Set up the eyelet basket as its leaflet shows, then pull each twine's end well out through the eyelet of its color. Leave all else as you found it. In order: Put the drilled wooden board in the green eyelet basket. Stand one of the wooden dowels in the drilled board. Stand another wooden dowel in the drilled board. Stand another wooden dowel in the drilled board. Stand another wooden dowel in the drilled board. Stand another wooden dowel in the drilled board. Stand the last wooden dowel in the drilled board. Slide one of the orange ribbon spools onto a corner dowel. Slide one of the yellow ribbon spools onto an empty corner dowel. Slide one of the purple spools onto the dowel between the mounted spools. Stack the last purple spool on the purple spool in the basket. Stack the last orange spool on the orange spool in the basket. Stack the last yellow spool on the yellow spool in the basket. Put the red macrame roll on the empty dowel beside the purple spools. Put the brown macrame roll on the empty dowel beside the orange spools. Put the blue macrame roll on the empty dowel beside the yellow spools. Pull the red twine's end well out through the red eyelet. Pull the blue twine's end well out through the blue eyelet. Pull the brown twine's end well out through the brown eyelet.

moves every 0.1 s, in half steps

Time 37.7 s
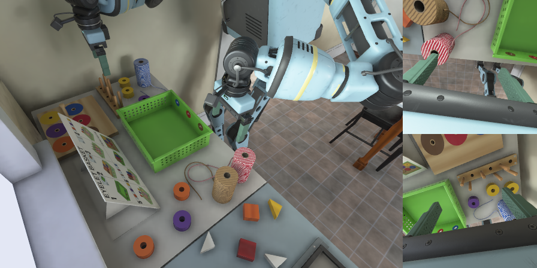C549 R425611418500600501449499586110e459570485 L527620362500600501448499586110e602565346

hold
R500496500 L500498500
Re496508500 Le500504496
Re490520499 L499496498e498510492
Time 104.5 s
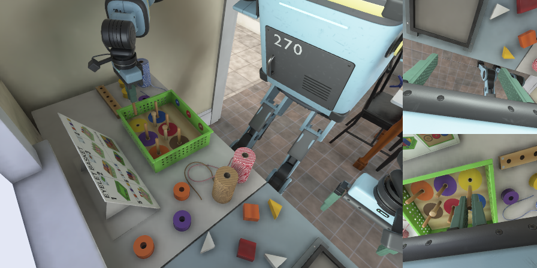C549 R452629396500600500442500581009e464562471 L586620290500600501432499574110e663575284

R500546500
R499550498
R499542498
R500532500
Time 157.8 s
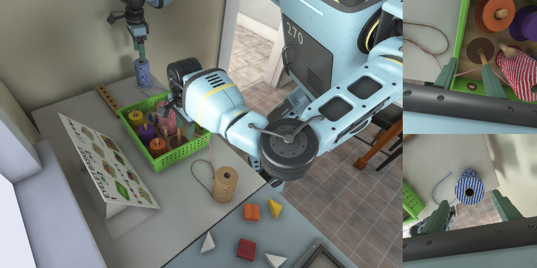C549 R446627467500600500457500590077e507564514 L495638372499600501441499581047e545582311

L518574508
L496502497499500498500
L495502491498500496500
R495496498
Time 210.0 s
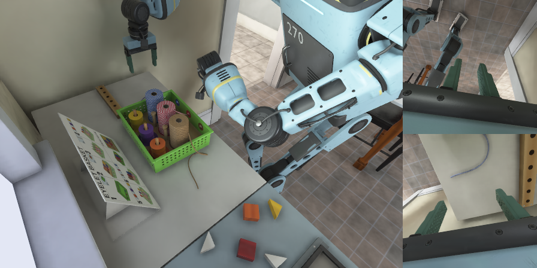C549 R451633452500600500419500442090e504567507 L531655429529594520442501581030e551607350

hold
hold
hold
hold
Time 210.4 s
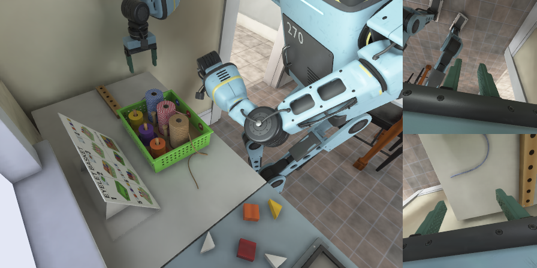C549 R451633452500600500419500442090e504567507 L531655429529594520442501581030e551607350

hold
hold
hold
hold
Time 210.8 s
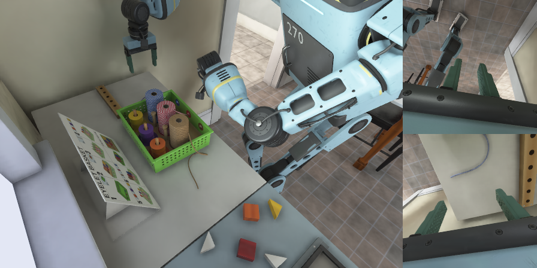C549 R451633452500600500419500442090e504567507 L531655429529594520442501581030e551607350

hold
hold
hold
hold
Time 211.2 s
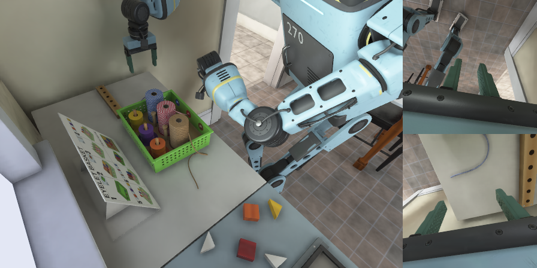C549 R451633452500600500419500442090e504567507 L531655429529594520442501581030e551607350

hold
hold
hold
hold
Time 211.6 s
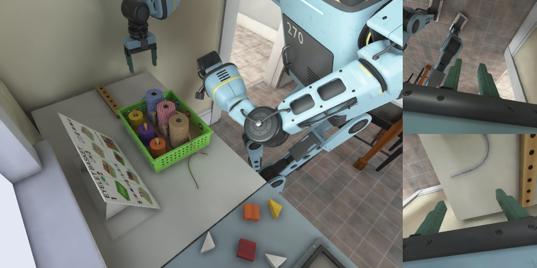C549 R451633452500600500419500442090e504567507 L531655429529594520442501581030e551607350

hold
hold
hold
R502500499500506500495 L498494488501506502520
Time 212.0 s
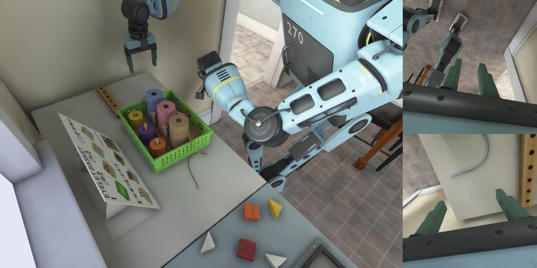C549 R451633452500600500419500442090e504567507 L531655429529594520442501581030e551607350

R504500498500514500500 L493484474500514504500
R504500498500524500495 L489472458501522506500
R505500497500532500500 L486464444501530506500
R507500496500536500495 L484462438501534506500
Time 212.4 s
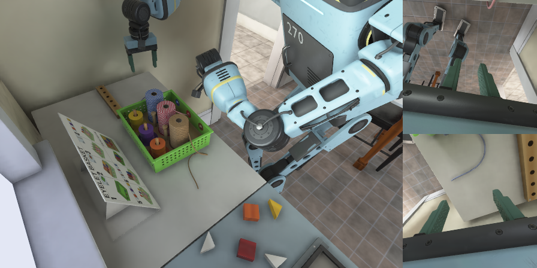C549 R452634451500600500410500456080e504567507 L529650420528595516456498590039e549604343

R507500496500536500500 L482460437502536508500
R507500496500536500495 L482460437502536508500e482466450
R507500496499536498500 L483460439501536506500
R505500497499534498495 L483464439501534506500e485460451
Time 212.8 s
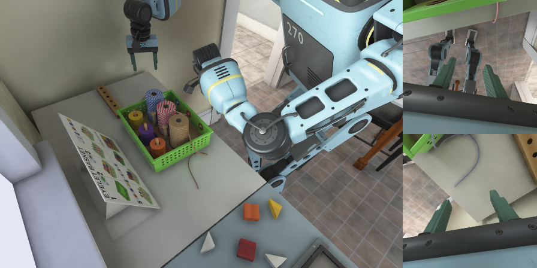C549 R454633451500600500401500483070e505568507 L525641406526596510482495598050e545597332

R505500497500534500500 L482466437501534506500e484448445
R507500496500536500495 L484466436501536506500e488450448
R507500496500536500500 L484464438502536508500e497460452
R508500498500536500495 L483466439502534508500
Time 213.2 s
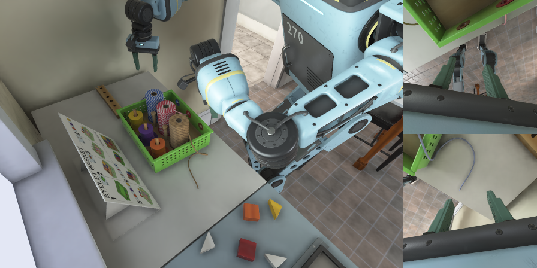C549 R455634450500600500401500510060e505569508 L521633392522597505510493599050e543587320

R507500496498536501500 L480466438501534506500e499456453
R507502496500536500495e499498503 L483472439501534506500e498446451
R507500496500534500500 L483478439502534508500e508456452
R507502496500534500495 L483486439502536508500e516472457
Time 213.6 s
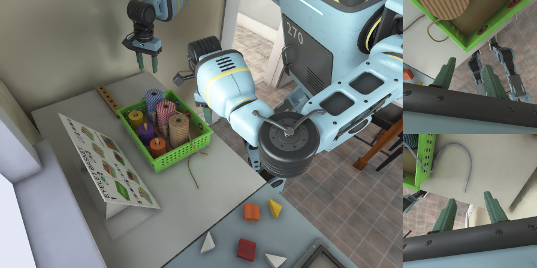C549 R457634449500600500407500537050e505569508 L517627379517599501536493593050e544577309

R505512497499536498500 L483494439501536506500
R504534498499536498495 L483500439501534506500
R502554499500536500500 L480502438502534508500
R502574499500536500495 L480510438500536509500
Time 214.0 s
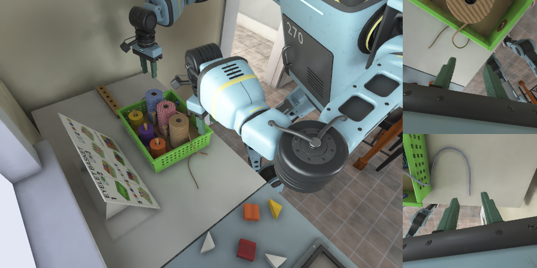C549 R458640449500600500421500561040e506573507 L513626365511599499560494580050e549574300

R500584500500534500500 L481518440500536509500
R500578500500526500495 L483528439502534508500
R499564498498516501500 L483534439502534508500
R499550498498508501495 L482536442501534506500
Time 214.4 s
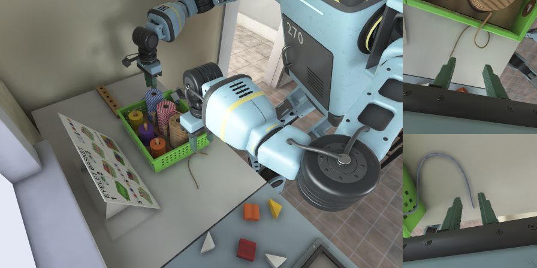C549 R458657448500600500435500576030e507581503 L509632351504600498579498561050e556573293

R500538500 L484536445501534506500
R500526500500500500495 L488530457501526506500
R500518500 L490520469500516504500
L494508485501510502500
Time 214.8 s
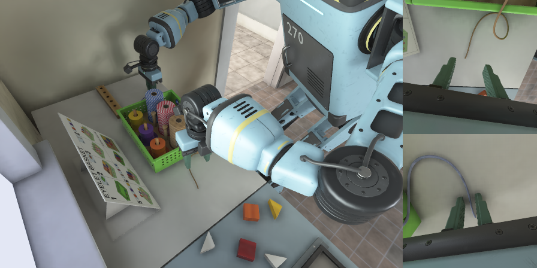C549 R458663448500600500436500577020e508584501 L506638342500600499590501544050e561574289

hold
Re497496499
hold
R501506502500500500497
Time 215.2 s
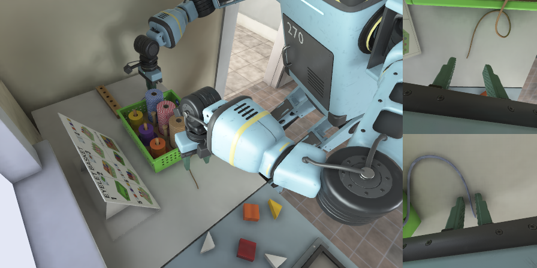C549 R458663448500600500436500577020e508583501 L506638341500600499590501543050e562574289

hold
hold
R502504499 L500500500
R502500499500500500483
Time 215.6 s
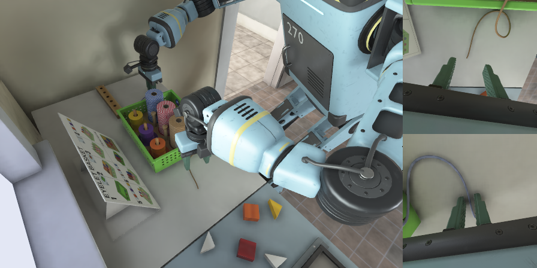C549 R458663448500600500436500577010e508583501 L506638341500600499590501543050e562574289

hold
hold
hold
R501496502
R501480502
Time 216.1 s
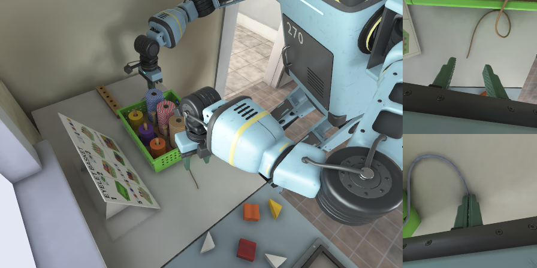C549 R458663449500600500436500577000e508583502 L506638341500600499590501543050e562574288

R502460499
R512444489498500501500
R526436481497502504500
R542432468495504507500
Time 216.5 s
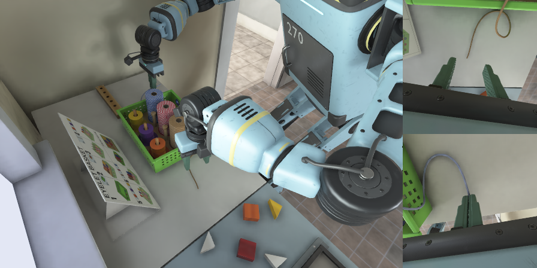C549 R461652446498600499437500577000e508579506 L506638341500600499590501543050e562574288

R554430457491504509500e504478528
R558440439491504512500e499484512
R557454424489506513500e495498491
R553472412487506514500e492510473
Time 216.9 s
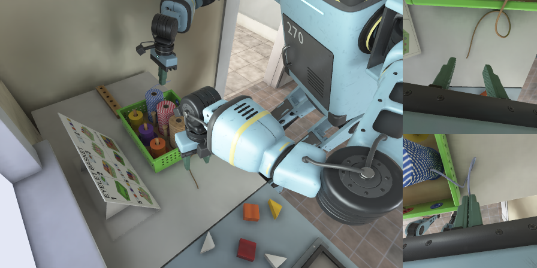C549 R473638433489599492440500580000e508576509 L506638341500600499590501543050e562573288

R544486410488504516500
R532494426491502512500
R522496449493502508500
R510498476
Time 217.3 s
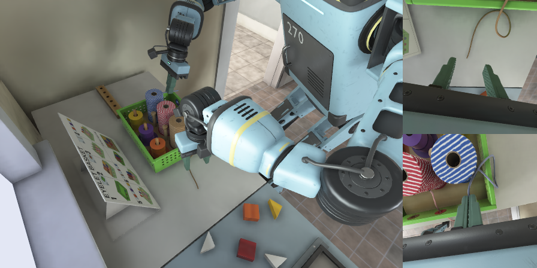C549 R480636417479597485442500581000e506580501 L506639341500600499590501543050e562573289

R503500494
hold
hold
R497502499
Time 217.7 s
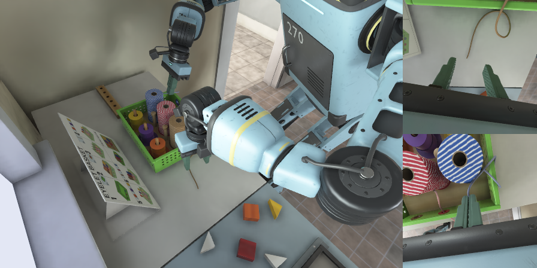C549 R481636416479597485442500581000e506580500 L506638341500600499590501543050e562573289

R490512494501500497500
R483526489503500494500
R485536490
R493540495
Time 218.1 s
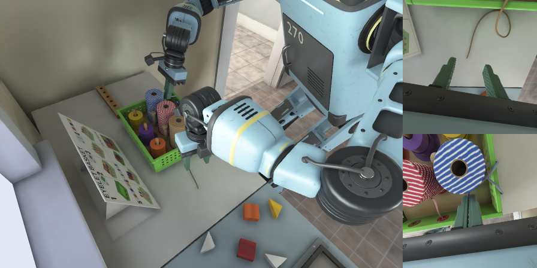C549 R478641415482597487442500581000e506582497 L506638341500600499590501543050e562573289

R500540500502500499500
R504536503
R509522504503500494500
R515510510508500489500
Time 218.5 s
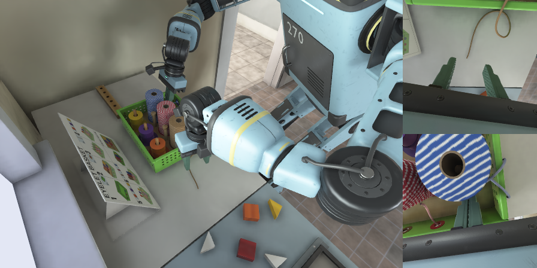C549 R479648415484598488442500581000e507585496 L506638341500600499590501543050e562573289

R518506513510500485500e493492490
R523508513513500482500
R520508512513500482500
R515506510510500485500
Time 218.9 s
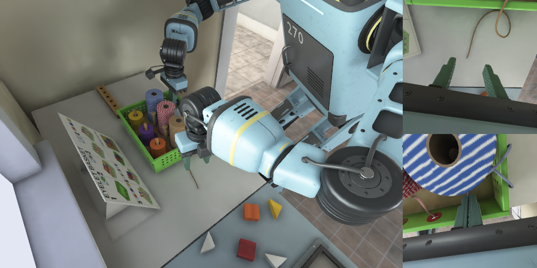C549 R483650418496600497442500581001e506584493 L506638341500600499590501543050e562574289

R508502507507500492500
hold
hold
hold
R500502500500500500513
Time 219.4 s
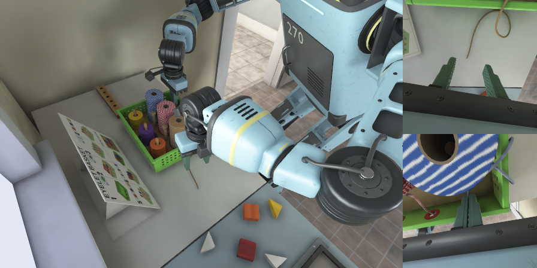C549 R484650419500600500442500581001e505584492 L506638341500600499590501543050e562573289

hold
hold
hold
R500490500
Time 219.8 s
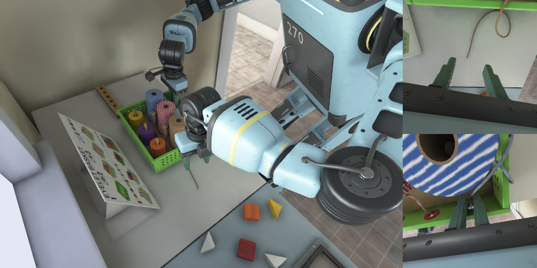C549 R484651419500600500442500581014e505584492 L506638341500600499590501543050e562573289

R499472498
R504454503497500504500
R516446512493500508500
R529462525490500515530
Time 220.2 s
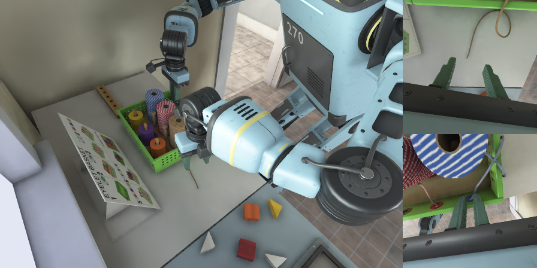C549 R486642420497600498442500581014e505581496 L506639341500600499590501543050e562573289

R543492533487500518500
R538518527488500516500
R515532510493500508500e515510524
R499530498
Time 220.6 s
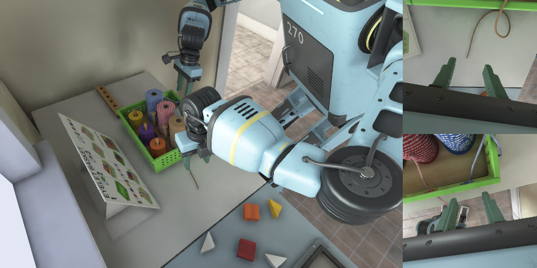C549 R493644425486598490442500581044e510582507 L506638341500600499590501543050e562574289

hold
hold
R500500500
hold
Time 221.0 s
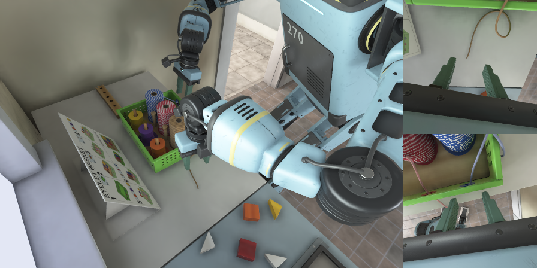C549 R492645425486599490442500581044e510583506 L506638341500600499590501543050e562574289

R500502500
R497510499
R496522497
R495532496
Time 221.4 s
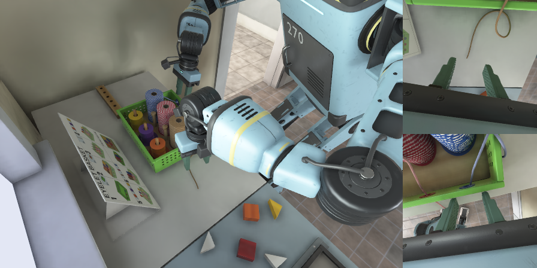C549 R492648424486599490442500581044e510584505 L506638341500600499590501543050e562574289

R495538496
R495538496
R495532496
R496518497
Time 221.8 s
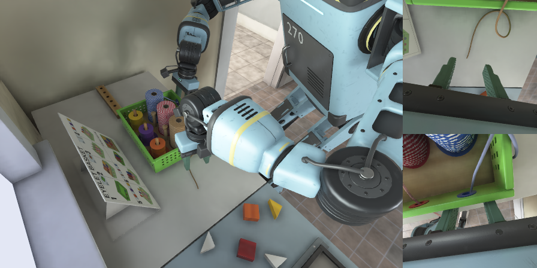C549 R491656423486599490442500581044e511588504 L506638341500600499590501543050e562574289

R500506500
hold
R500500500500500500460
R500500500500500500460
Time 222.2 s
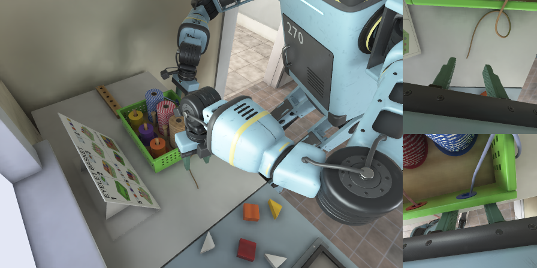C549 R491657423486599490442500581037e511588503 L506638341500600499590501543050e562574289

R500500500500500500463
hold
hold
hold
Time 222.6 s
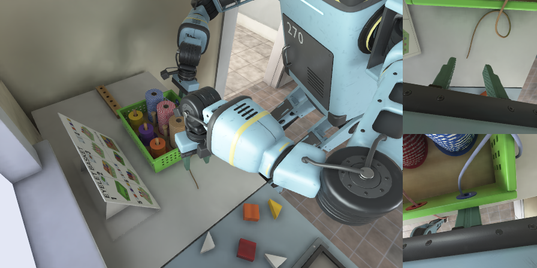C549 R491657423486599490442500581000e511588503 L506638341500600499590501543050e562574289

hold
R512496509503500496500
R529492520508500489500
R544490531512500484500
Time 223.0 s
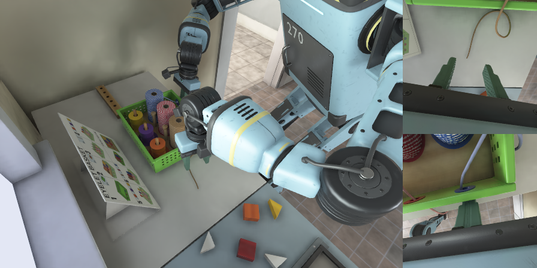C549 R494656426490599493442500581000e512588504 L506638341500600499590501543050e562574289

R553492539515500481500e499488514
R563496545518500474500
R568502550520500471500
R569506551522500470500
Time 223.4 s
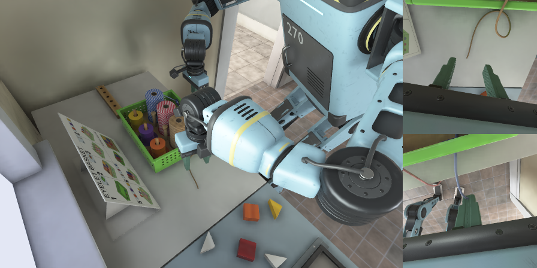C549 R507655435508600506442500581000e512586507 L506638341500600499590501543050e562574288

R568510550522500470500
R555508538518500474500
R538506527513500482530
R522502515508500489500
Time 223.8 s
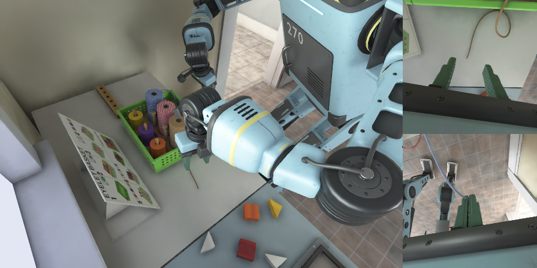C549 R519656444526595519442500581008e514588509 L506638341500600499590501543050e562574288

hold
hold
hold
hold
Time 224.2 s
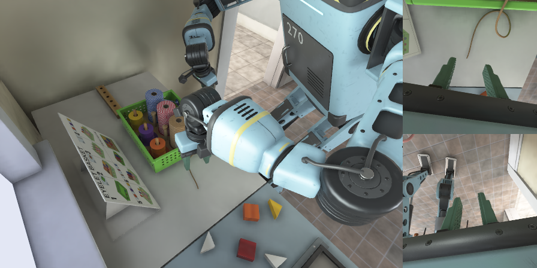C549 R520656445528594520442500581030e514588508 L506638341500600499590501543050e562574288

hold
hold
hold
R488488502497502504500 L499516503500500500468
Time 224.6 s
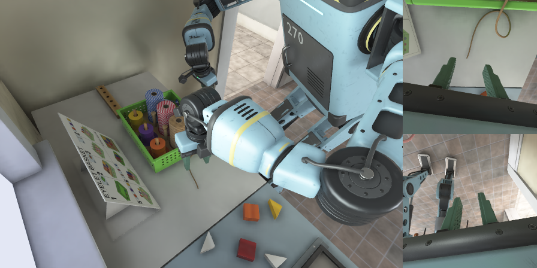C549 R520656445528594520442500581030e514588508 L506638341500600499590501543050e562574288

R471474505497506506500 L497534504
R452456508495514512500e494466522 L495556507500498500500
R437442509492518515500e493456529 L496572509
R429434511492520515500 L496568509
